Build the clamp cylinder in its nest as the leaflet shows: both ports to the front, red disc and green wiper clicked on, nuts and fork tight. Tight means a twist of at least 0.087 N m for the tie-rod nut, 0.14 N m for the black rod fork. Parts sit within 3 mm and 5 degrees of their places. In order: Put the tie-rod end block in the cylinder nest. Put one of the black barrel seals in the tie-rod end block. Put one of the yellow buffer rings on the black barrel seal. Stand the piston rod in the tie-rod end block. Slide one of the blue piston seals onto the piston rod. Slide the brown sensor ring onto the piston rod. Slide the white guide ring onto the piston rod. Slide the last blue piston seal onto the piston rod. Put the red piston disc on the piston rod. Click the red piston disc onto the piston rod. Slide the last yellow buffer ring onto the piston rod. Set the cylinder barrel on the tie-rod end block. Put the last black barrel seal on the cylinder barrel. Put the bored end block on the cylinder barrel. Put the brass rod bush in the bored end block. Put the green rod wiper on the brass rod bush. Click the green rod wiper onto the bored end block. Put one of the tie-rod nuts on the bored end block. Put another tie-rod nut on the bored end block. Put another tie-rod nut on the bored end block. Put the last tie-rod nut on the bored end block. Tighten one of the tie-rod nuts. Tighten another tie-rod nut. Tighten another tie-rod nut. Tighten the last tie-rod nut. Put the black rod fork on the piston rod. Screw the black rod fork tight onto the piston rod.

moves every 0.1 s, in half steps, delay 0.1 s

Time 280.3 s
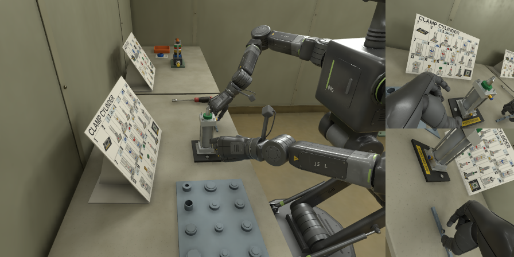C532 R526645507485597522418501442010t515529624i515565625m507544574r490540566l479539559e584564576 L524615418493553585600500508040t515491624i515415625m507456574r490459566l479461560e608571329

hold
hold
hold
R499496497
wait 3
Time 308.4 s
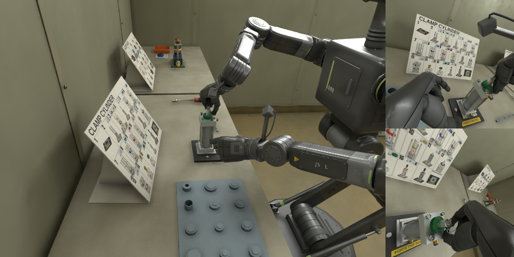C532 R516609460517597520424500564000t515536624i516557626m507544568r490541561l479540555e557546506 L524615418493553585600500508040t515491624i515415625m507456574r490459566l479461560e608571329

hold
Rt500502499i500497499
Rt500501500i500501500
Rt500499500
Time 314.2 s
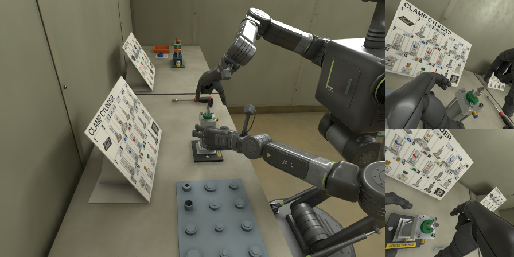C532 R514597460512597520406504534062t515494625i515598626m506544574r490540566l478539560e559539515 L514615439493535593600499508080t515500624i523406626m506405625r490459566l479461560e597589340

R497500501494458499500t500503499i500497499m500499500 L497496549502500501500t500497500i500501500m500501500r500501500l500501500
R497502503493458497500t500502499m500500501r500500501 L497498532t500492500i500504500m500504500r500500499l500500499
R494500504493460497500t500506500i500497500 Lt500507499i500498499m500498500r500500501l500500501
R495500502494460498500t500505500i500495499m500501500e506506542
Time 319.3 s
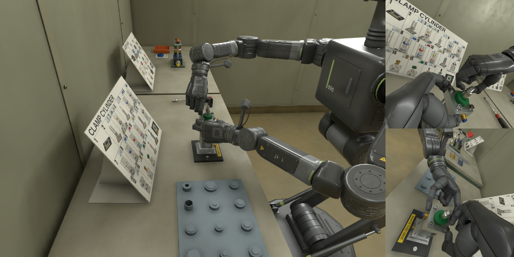C532 R506610459500600500487500401005t518533606i518562608m506543575r491540566l479539560e559567539 L513615448492534594600500508052t515486624i523420625m507419625r490460558l479460553e594597347

Lr499499499l500499499
hold
R502500501
R504506502500498500500 Lr500499499l500499499
R504512502e500502500
R502516501e500504500
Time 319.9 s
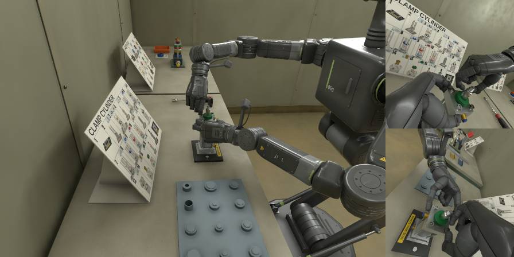C532 R506611459500600500488500401005t518533606i518562608m506543575r491540566l479539560e559567539 L513615448492534594600500508052t515486624i523420625m507419625r490458557l478459551e594597347

R502514501498500499500e497506497
R502508501
R502502501
hold
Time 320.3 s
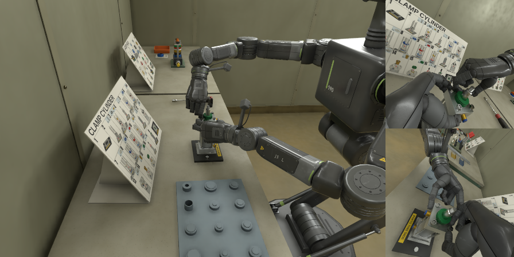C532 R506614459500600500488500401005t518533606i518561607m506543575r491540566l479539560e559568539 L513615448492534594600500508052t515486624i523420625m507420625r490457556l478458551e594597347

Ri500500501
hold
Rt500504500i500496501
R502500501502498501500
R504500502502512501500t500501499i500499499m500500499
R504502502500540500500t501504498i501497498m500500497r499500498l500500498
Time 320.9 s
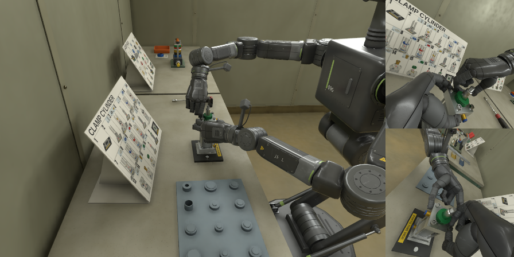C532 R506614459500600500488500401001t517535607i518559608m506543575r491540566l479539560e559568539 L513615448492534594600500508052t515486624i523420625m507419625r490457556l478458551e594597347

R503502503500564500500t501509495i501494496r500500497
R503500503500578500500t501510495i501492496m500500497l500500497
R504498502500582500500t501510495i501492497m500500497r500500497
R504498502500586500500m500500497r500500497l501500498e501484503
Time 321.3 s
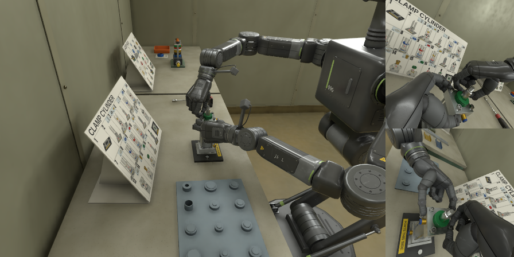C532 R506614459500600500446500416000t517537605i519557605m506544571r491540563l479539557e561564544 L513615448492534594600500508052t515486624i523420625m507419625r490457556l478458551e594597347

R504498502500588500500m500500497l501501498e493520486
R504498502500586500500t502507497i501494498l500500498e489536476
R502498501500558500500t500502499i500498499m500500501r500500501l500500501
R502498501500520500500t500499500i500500499
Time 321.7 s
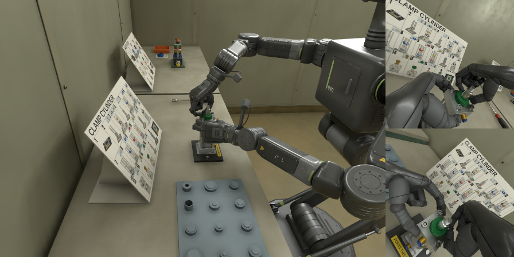C532 R506614459501600500409500459000t517537605i519557606m506544568r491540561l479540555e561565543 L513615448492534594600500508052t515486624i523420625m507419625r490457556l478458551e594598347

R502500501500470500500t500498500i500501500
R502500501500432500500i500501500e507498518
R500498500500412500500
R500498500500408500500
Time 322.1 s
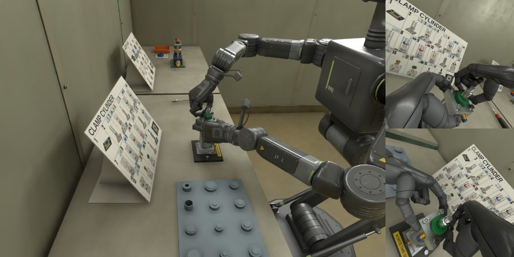C532 R506614459501600500422501437001t517535605i519559606m506544570r491540562l479540556e561566544 L513615448492534594600500508052t515486624i523420625m507420625r490457556l478458551e594598347

R500500500497410501500
R501500498497414501500
R501500498498422499500t501501500i500501501m500500505r500500504l500499503
R503498497500446500500t501505499i500497500m500500503r500501502l500500502
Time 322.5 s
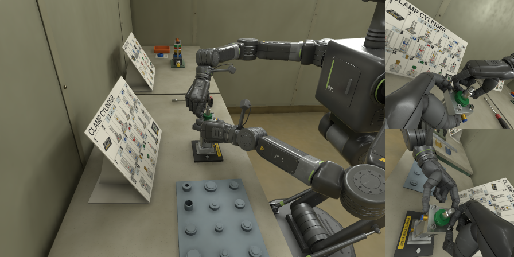C532 R506614459500600500472500404001t517535605i519559606m506544570r491540562l479540556e561570543 L513615448492534594600500508052t515486624i523420625m507420625r490457556l478458551e594598347

Rt502509496i501494498m500500499r499501499l500500499
R503498499500516500500t501511495i501491496r500500497
R502500501500548500500m500500497r500500497e510482528
R504498502500572500500t501511495m500500497r500500497l501501498
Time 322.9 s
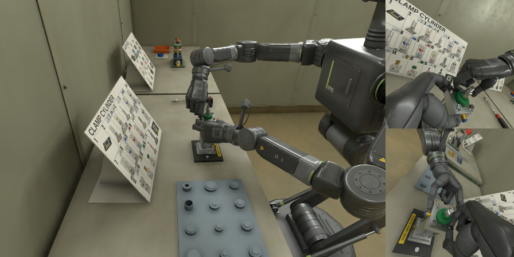C532 R506614459501600500479500402000t517537605i519557605m507543570r490540562l479539556e560572539 L513615448492534594600500508052t515486624i523420625m507420625r490457556l478458551e594598347

R504498502500582500500m500500497l501501498
R504498502500586500500m500500497r500500497l501501498e506484516
R504500502500590500500m500500497r500501497l500500498e499516497
R504500502502596501500t503509495r500500498e492542477
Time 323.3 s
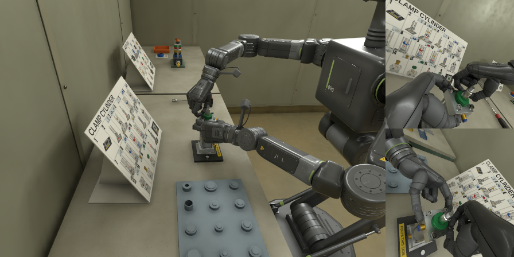C532 R506614459501600500430501428000t516538605i519557606m507544567r490540559l479540554e562567545 L513615448492534594600500508052t515486624i523420625m507420625r490457556l478458551e594597347

R502498501499578502500t501504498i500496499m500500499r500500499
R502498501500540500500t500499500i500499500m500500502r500500502l500500501
R502498501500490500500i500501500m500500502
R500500500503442499500t500498500i500502499
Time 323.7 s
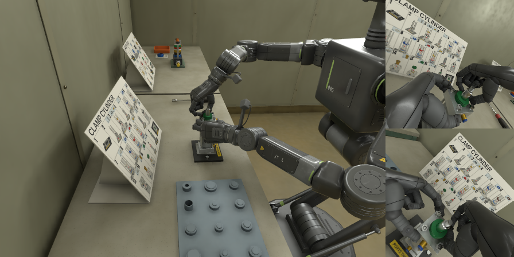C532 R506614459500600500407500463000t516537606i519558606m507543566r491541559l479540553e561572542 L513615448492534594600500508052t515486624i523420625m507420625r490457556l478458551e594598347

R500500500500414500500e510502522
R500498500500406500500
R500498500498406499500
R501498498498412499500t499500500
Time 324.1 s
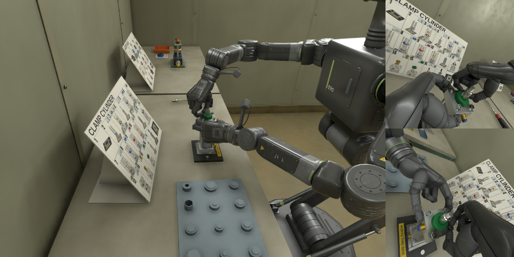C532 R506614459500600501443501418002t517535605i519560606m507544567r490541560l479540554e562572544 L513615448492534594600500508052t515486624i523420625m507420625r490457556l478458551e594597347

R501498498497420501500t500500501i499503503m500500503r500499502l500499502
R501498498497440501500t501504499i500499501m500500506r500500505l500499505
R503498499500468500500t502509496i501494498m500500503r499500502l500500502
R504500502502508501500t502512494i502491495m500501498r499501498l500501498
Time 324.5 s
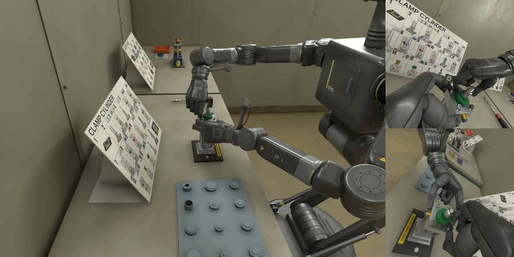C532 R506614459501600499488499401001t517536606i518560607m507543571r491540563l478539557e560576538 L513615448492534594600500508052t515486624i523420625m507420625r490457556l478458551e594597347

R502498501502544501500m500500497r500500497l501501498
R502498501500570500500i501493497m500500497r500500497l501501498e513482540
R504498502500584500500m500500497r500501497l501501498
R504498500500592500500e507500518
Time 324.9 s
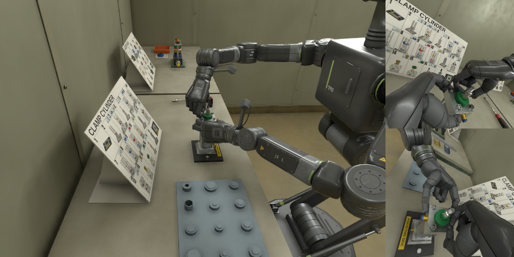C532 R506614459501600500457501410000t517538605i519558605m507544568r490541560l479541555e561574542 L513615448492534594600500508052t515486624i523420625m507420625r490457556l478458551e594597347

R504498500502598501500m500500497r500501497l500500498e502540490
R504498502500604500500t502508496i501494498m500500498l500500498e495550470
R502498501499576502500t501503498i501497499m500500499r500500499l500500499
Rt500499500i500500499m500500502r500500501l500500501
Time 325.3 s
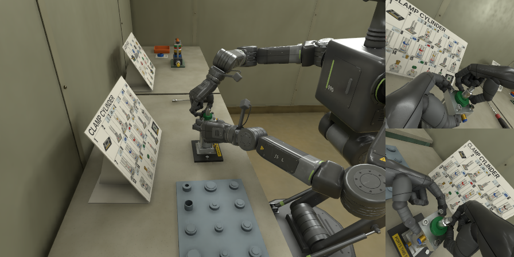C532 R507614459501600499410500456000t517538605i519558606m507544565r490542557l478541552e562578542 L513615448492534594600500508052t515486624i523420625m507420625r490457556l478458551e594597347

R500498500502478501500t500499500i500501500m500500502
R500500500503432499500t500499500i500502500
R499500502501406498500i500501500e506494518
R500498500500402500500
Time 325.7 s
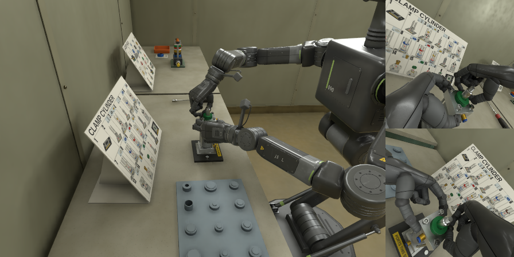C532 R506614459500600501422501438001t517536605i519560606m507544566r490542558l478541553e562579542 L513615448492534594600500508052t515486624i523420625m507420625r490457556l478458551e594598347

R500498500497404501500
R501498498498410499500
R501498498498424499500t500499501i499500502m499500508r500499508l501498506
R503498497498452499500i499502502
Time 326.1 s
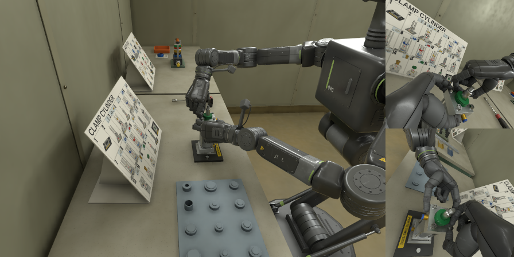C532 R506614459500600501475501403001t517536605i519560606m507544566r490542558l478541553e561580540 L513615448492534594600500508052t515486624i523420625m507420625r490457556l478458551e594598347

R503498499500484500500t501504499i500498500m500500505r500499505l501499504
R502500501500522500500t501509496i501494497m500500498r500500498l500500499
R503500503500556500500t502512494i502491495
R506500502500580500500m500500497r500500497l501500497
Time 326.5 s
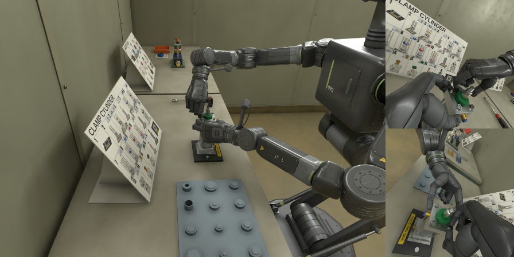C532 R506614459501600500477500403000t517537605i519558606m506543571r490540564l479539558e560580537 L513615448492534594600500508052t515486624i523420625m507420625r490457556l478458551e594598347

R504498502502592501500i501493497m500500497r500500497e511518520
R504498500502602501500m500500497l501501498e508546492
R504498500500608500500m500500497r500500497l500500498e500546470 Lm499518496
R502498501499590502500t501505498i501496499m500500499r500500499l500500499
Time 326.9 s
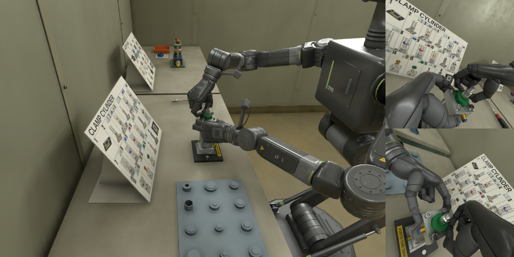C532 R506614459501600500423501437000t518538605i519558606m506543568r490540560l479540555e562584542 L513615448492534594600500508052t515486624i523420625m507420625r490457556l478458551e594598347

R502498501499550502500t499500500i500499500m500500502r500500501l500499501
R500498500502494501500t500499500i500501500m500500502
R500500500503438499500i500501499m500500502
R499500502503404499500e504486521
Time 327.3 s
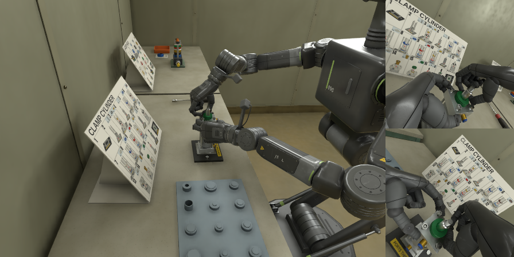C532 R506614459500600500411500455000t517537605i519559606m506543569r490540561l479539555e562587538 L513615448492534594600500508052t515486624i523420625m506419625r490457556l478458551e594598347

R500500500500394500500
R498498499497396501500
R499498497497406501500i500499500
R501498498498424499500i499501501m500500505r500500505l500500504
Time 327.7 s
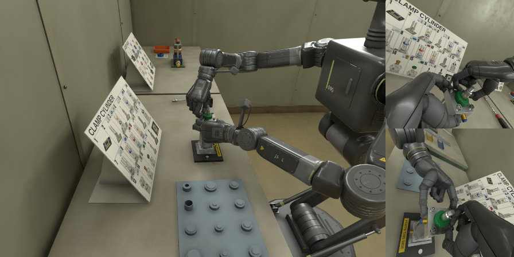C532 R506614459500600500462501408000t518536605i519560605m506543569r490540561l479539556e562585540 L513615448492534594600500508052t515486624i523420625m506419625r490457556l478458551e594598347

R501498498498454499500t500506498i500497500m500500503r500500503l500500502
R501498498498486499500t500510496i501493498m500501499r499501499l500501499
R502498501500526500500t501511495i502492497m500500497r500500497
R504498502502558501500i501492497m500500497r500500497
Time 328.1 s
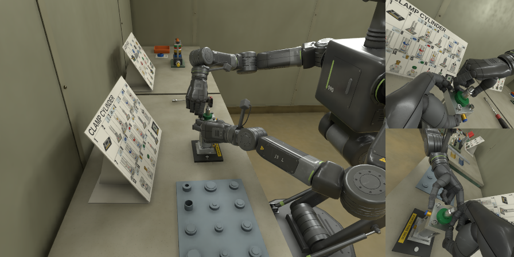C532 R506614459500600500486500401000t519538605i519558606m506544571r490541563l479539557e560584535 L513615448492534594600500508052t515486624i523420625m506419625r490457556l478458551e594598347

R504500502502582501500t500510495i501493497m500500497r500500497l501501498e515518530
R502500501500596500500i501493497m500500497l501501498e516546504
R501500503500610500500m500500497r500500497l500501498e513558479
R500498504500616500500t500508496m500500498r500500498
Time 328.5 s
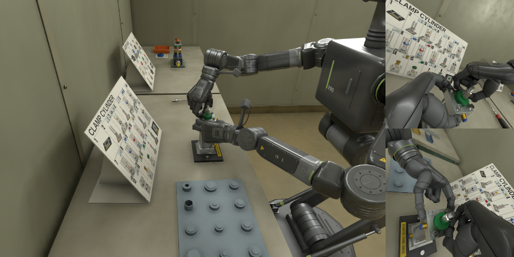C532 R507614459500600500435500424000t519540605i519557606m506544567r490541559l479541554e563589539 L513615448492534594600500508052t515486624i523419625m506419625r490457556l478458551e594598347

R499498506500588500500t500503499i500498499m500501500r500500499
R498498506t501499500i499501500m500500502r500500501l500500501
R498498506502476501500t502499500i499502500m500500502
R498500506502422501500t502498500i500502500
